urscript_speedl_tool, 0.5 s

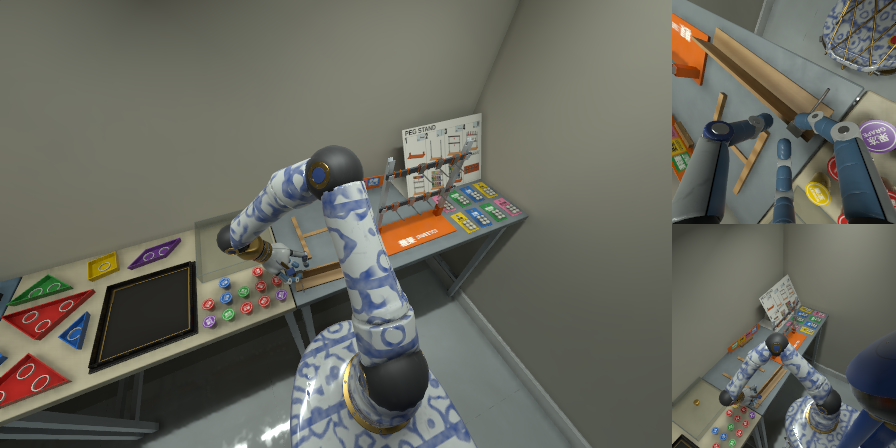R -116 667 410, 52 83 19, -79 56 -26, 30, tips 0 -23 146, 20 11 147, -20 12 147. Base. Head -22 48. Camera 738, 0 74 67, 100 0 0

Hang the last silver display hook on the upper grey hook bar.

speedl(in_tool([-0.001, 0.018, 0.024, 0.01, -0.01, 0.01]), a=5)
rq_move(201)
set_thumb([0.000, 0.000, 0.000])
set_index([0.000, 0.000, 0.000])
set_middle([0.000, 0.000, 0.000])
set_base([0.000, 0.000, 0.000])
set_head([0.00, 0.00])
